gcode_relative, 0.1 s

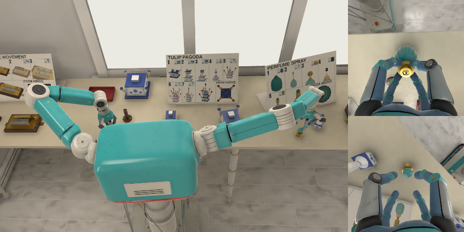R 271 -793 97, 2 1 -100, 18 98 1, 51, tips 0 -32 123, 32 0 123, 0 32 123, -32 0 123. L 347 239 95, -1 0 -100, -61 79 0, 27, tips 0 20 122, 20 0 123, 0 -20 123, -20 0 122. Base. Camera -752 -167 1431, 65 3 -76, -4 -100 -7

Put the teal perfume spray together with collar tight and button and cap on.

T1 G91 G1 X0.0 Y0.0 Z0.0 A0.0 B0.0 C0.0 S51.2
T2 G91 G1 X0.1 Y0.1 Z0.9 A0.0 B0.0 C0.0 S30.6
T2 M100 (thumb) 0.0 1.7 0.2
T2 M100 (index) 1.7 0.0 -0.1
T2 M100 (middle) 0.0 -1.2 0.3
T2 M100 (ring) -1.1 0.0 0.2
